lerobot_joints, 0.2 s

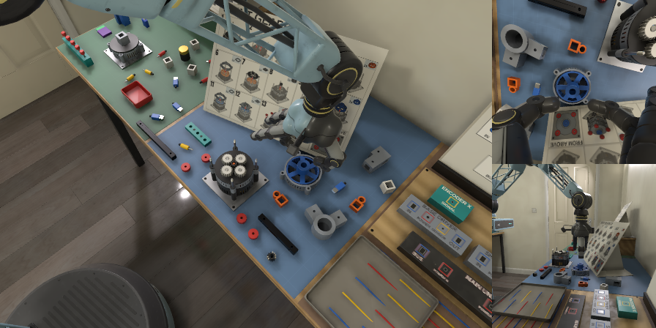R joints 28 52 -2 80 2 48 -120, 745 -387 89, -1 1 -100, 2 100 1, 45, tips 0 -35 158, 30 125 157, 0 33 160, -30 124 157. Torso joints 535. Camera 331 -525 746, 41 31 -86, 58 -82 -2
{"j1.pos": 28.2, "j2.pos": 52.0, "j3.pos": -2.1, "j4.pos": 80.4, "j5.pos": 2.5, "j6.pos": 48.0, "j7.pos": -120.0, "grip.pos": 29, "thumb_x.pos": 0.0, "thumb_y.pos": -34.9, "thumb_z.pos": 158.1, "index_x.pos": 30.3, "index_y.pos": 125.0, "index_z.pos": 156.6, "middle_x.pos": 0.0, "middle_y.pos": 33.1, "middle_z.pos": 160.3, "ring_x.pos": -30.3, "ring_y.pos": 124.4, "ring_z.pos": 156.8, "t1.pos": 534.7}

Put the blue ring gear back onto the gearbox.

{"j1.pos": 28.3, "j2.pos": 52.9, "j3.pos": -2.0, "j4.pos": 80.8, "j5.pos": 2.4, "j6.pos": 46.4, "j7.pos": -120.0, "grip.pos": 29, "thumb_x.pos": 0.0, "thumb_y.pos": -35.3, "thumb_z.pos": 158.1, "index_x.pos": 30.3, "index_y.pos": 124.9, "index_z.pos": 156.8, "middle_x.pos": 0.0, "middle_y.pos": 33.2, "middle_z.pos": 160.5, "ring_x.pos": -30.3, "ring_y.pos": 124.7, "ring_z.pos": 157.6, "t1.pos": 534.8}
